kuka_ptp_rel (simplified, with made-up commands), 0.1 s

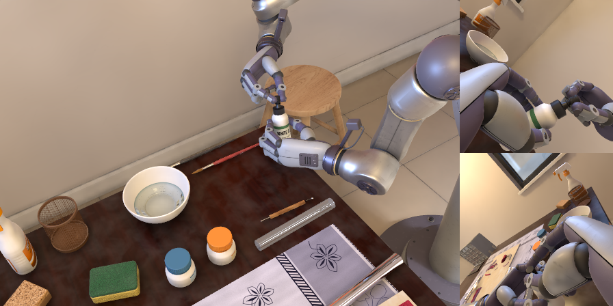R joints -10 66 52 67 63 -27, 590 123 184, -53 81 -24, 84 54 -2, 0, tips 17 39 137, 23 61 137, 5 36 96, -11 29 83. L joints 9 47 132 -35 -72 68, 578 147 129, 40 -91 -15, -92 -40 0, 30, tips 16 -27 137, 24 -73 138, 6 -74 137, -14 -73 134. Camera 531 990 901, 14 -69 -71, -99 -12 -7

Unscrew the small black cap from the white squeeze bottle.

R: PTP_REL {A1 -0.10, A2 0.03, A3 -0.19, A4 -0.04, A5 -0.02, A6 0.20}
R: SET_ring({ring_x 0.0, ring_y -0.3, ring_z -1.0})
L: GRIP(14.7)
